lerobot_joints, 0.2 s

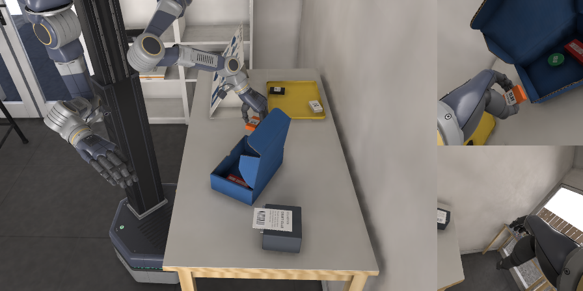R joints -19 1 50 116 43 -58 -41, 501 -291 1110, 58 7 -81, 81 11 58, 88, tips 15 -5 125, 21 98 126, 4 98 125, -12 99 122, -28 99 105. L joints -54 70 131 111 -19 -43 -75, 390 278 928, -11 7 -99, -93 -37 7, 35, tips 15 -21 124, 24 -71 125, 7 -71 125, -10 -43 56, -22 -41 51. Torso joints 739. Base. Camera 1172 -515 1768, -60 47 -65, 65 76 -5
{"right_j1.pos": -19.5, "right_j2.pos": 1.4, "right_j3.pos": 50.3, "right_j4.pos": 116.2, "right_j5.pos": 43.1, "right_j6.pos": -58.2, "right_j7.pos": -41.2, "right_grip.pos": 92, "right_thumb_x.pos": 15.3, "right_thumb_y.pos": -5.0, "right_thumb_z.pos": 124.6, "right_index_x.pos": 21.0, "right_index_y.pos": 98.2, "right_index_z.pos": 125.7, "right_middle_x.pos": 3.9, "right_middle_y.pos": 98.3, "right_middle_z.pos": 125.3, "right_ring_x.pos": -12.2, "right_ring_y.pos": 98.8, "right_ring_z.pos": 122.0, "right_little_x.pos": -28.0, "right_little_y.pos": 98.7, "right_little_z.pos": 105.3, "left_j1.pos": -53.9, "left_j2.pos": 69.7, "left_j3.pos": 130.6, "left_j4.pos": 110.5, "left_j5.pos": -19.2, "left_j6.pos": -42.8, "left_j7.pos": -75.0, "left_grip.pos": 37, "left_thumb_x.pos": 15.3, "left_thumb_y.pos": -21.0, "left_thumb_z.pos": 124.4, "left_index_x.pos": 23.7, "left_index_y.pos": -70.9, "left_index_z.pos": 125.3, "left_middle_x.pos": 6.8, "left_middle_y.pos": -71.3, "left_middle_z.pos": 125.0, "left_ring_x.pos": -10.1, "left_ring_y.pos": -43.3, "left_ring_z.pos": 55.7, "left_little_x.pos": -21.9, "left_little_y.pos": -41.5, "left_little_z.pos": 50.6, "t1.pos": 739.0, "forward.pos": 0.0, "left.pos": 0.0, "turn_left.pos": 0.0}

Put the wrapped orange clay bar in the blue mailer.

{"right_j1.pos": -19.5, "right_j2.pos": 1.5, "right_j3.pos": 50.3, "right_j4.pos": 116.2, "right_j5.pos": 43.1, "right_j6.pos": -58.2, "right_j7.pos": -41.2, "right_grip.pos": 92, "right_thumb_x.pos": 15.4, "right_thumb_y.pos": -5.1, "right_thumb_z.pos": 124.6, "right_index_x.pos": 20.9, "right_index_y.pos": 98.0, "right_index_z.pos": 125.6, "right_middle_x.pos": 3.7, "right_middle_y.pos": 97.9, "right_middle_z.pos": 125.3, "right_ring_x.pos": -12.2, "right_ring_y.pos": 98.6, "right_ring_z.pos": 122.1, "right_little_x.pos": -27.5, "right_little_y.pos": 98.7, "right_little_z.pos": 105.1, "left_j1.pos": -57.7, "left_j2.pos": 74.7, "left_j3.pos": 132.4, "left_j4.pos": 106.4, "left_j5.pos": -23.1, "left_j6.pos": -33.9, "left_j7.pos": -72.8, "left_grip.pos": 22, "left_thumb_x.pos": 16.1, "left_thumb_y.pos": -38.4, "left_thumb_z.pos": 120.5, "left_index_x.pos": 22.6, "left_index_y.pos": -61.3, "left_index_z.pos": 123.3, "left_middle_x.pos": 6.4, "left_middle_y.pos": -62.6, "left_middle_z.pos": 122.4, "left_ring_x.pos": -10.2, "left_ring_y.pos": -43.6, "left_ring_z.pos": 55.5, "left_little_x.pos": -21.5, "left_little_y.pos": -41.5, "left_little_z.pos": 50.5, "t1.pos": 738.8, "forward.pos": 0.0, "left.pos": 0.0, "turn_left.pos": 0.0}
